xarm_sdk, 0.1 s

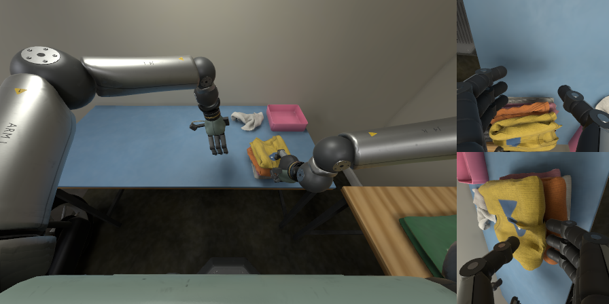R 494 -196 108, 68 6 -73, -72 -7 -69, 36, tips 0 -28 145, 23 26 146, 0 26 146, -23 26 146. L 591 32 126, 0 -16 -99, 100 1 0, 69, tips 0 44 145, 23 -43 146, 0 -43 147, -23 -42 147. Base. Head 0 49. Camera 133 -1 599, 66 0 -75, 0 -100 0
right.set_servo_cartesian([493.8, -196.4, 108.0, -136.6, -0.2, -84.6])
right.set_gripper_position(243)
right.move_thumb(0.0, -27.6, 145.1)
right.move_index(23.0, 26.2, 146.2)
right.move_middle(0.0, 26.2, 146.3)
right.move_ring(-23.0, 26.3, 146.4)
left.set_servo_cartesian([590.9, 32.1, 126.4, 180.0, 9.3, 90.3])
left.set_gripper_position(468)
left.move_thumb(0.0, 44.3, 145.0)
left.move_index(23.0, -42.6, 146.3)
left.move_middle(0.0, -42.8, 146.6)
left.move_ring(-23.0, -42.5, 146.6)
base.move(0.0, 0.0, 0.0)
head.move(0.1, 48.7)

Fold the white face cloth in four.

right.set_servo_cartesian([488.9, -195.7, 109.3, -139.9, -0.2, -84.5])
right.set_gripper_position(282)
right.move_thumb(0.0, -31.2, 145.1)
right.move_index(23.0, 28.9, 146.3)
right.move_middle(0.0, 28.9, 146.3)
right.move_ring(-23.0, 29.1, 146.4)
left.set_servo_cartesian([591.0, 32.2, 126.4, 180.0, 9.3, 90.3])
left.set_gripper_position(474)
left.move_thumb(0.0, 44.1, 145.0)
left.move_index(23.0, -42.9, 146.4)
left.move_middle(0.0, -42.9, 146.6)
left.move_ring(-23.0, -42.2, 146.7)
base.move(0.0, 0.1, 0.0)
head.move(0.3, 48.7)
